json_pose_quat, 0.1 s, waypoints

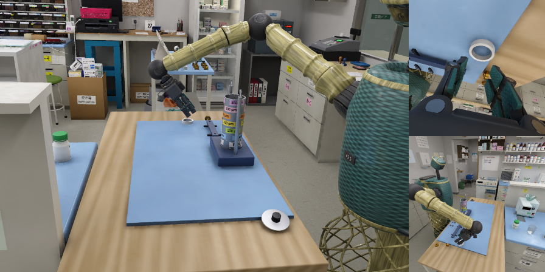R 635 -627 75, -61 2 -79, -3 -100 0, 46. Base. Camera 847 945 581, -17 -91 -37, -99 17 4
{"arm": {"position": [0.635, -0.627, 0.075], "rotation": [0.005, -0.946, 0.015, 0.323], "gripper": 0.046}, "base": [0.000, 0.000, 0.000]}

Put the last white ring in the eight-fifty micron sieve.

{"arm": {"position": [0.634, -0.626, 0.065], "rotation": [0.005, -0.947, 0.013, 0.321], "gripper": 0.008}}
